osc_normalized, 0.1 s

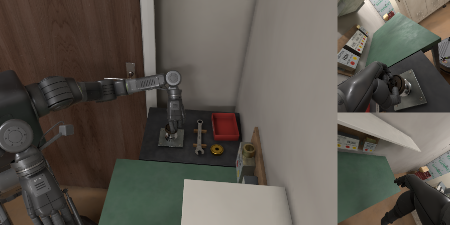R 427 83 378, 0 0 -100, 100 0 0, 96, tips 15 -12 123, 21 106 124, 4 106 125, -13 107 122, -28 104 102. L 96 645 72, 1 0 -100, -86 51 -1, 14, tips 18 -27 106, 17 -67 108, 6 -43 74, -10 -40 66, -21 -39 60. Base. Camera 884 71 1059, -60 42 -68, 57 82 0

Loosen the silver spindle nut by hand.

[0.003, 0.001, -0.001, 0.000, 0.000, 0.000, -1.00, 0.000, 0.000, 0.000, 0.000, 0.000, 0.000, 0.000, 0.000, 0.000, 0.000, 0.000, 0.000, 0.000, 0.000, 0.000, 0.002, -0.005, 0.003, 0.003, 0.002, -0.325, 0.71, 0.000, 0.000, 0.000, 0.000, 0.000, 0.000, 0.000, 0.000, 0.000, 0.000, 0.000, 0.000, 0.000, 0.000, 0.000, 0.000, 0.000, 0.000]
